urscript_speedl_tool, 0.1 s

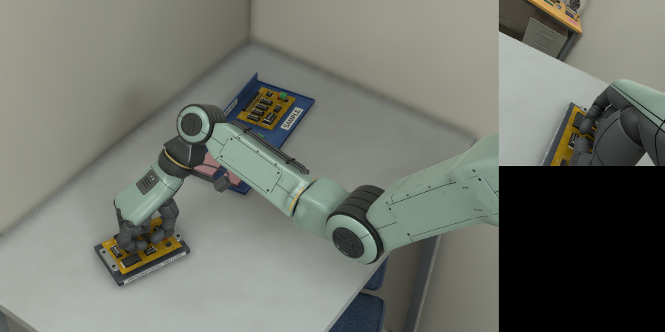R -181 1156 985, -4 100 -2, -86 -4 -51, 0, tips 23 42 128, 25 69 130, 8 52 83, -13 49 74. Base. Camera 1193, 0 69 72, 100 -1 0

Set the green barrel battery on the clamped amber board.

speedl(in_tool([-0.058, -0.103, -0.103, -0.24, -0.28, 0.32]), a=5)
rq_move(222)
set_thumb([0.000, 0.000, 0.000])
set_index([0.000, 0.000, 0.000])
set_middle([0.000, 0.000, 0.000])
set_ring([0.000, -0.004, 0.020])
set_base([0.000, 0.000, 0.00])
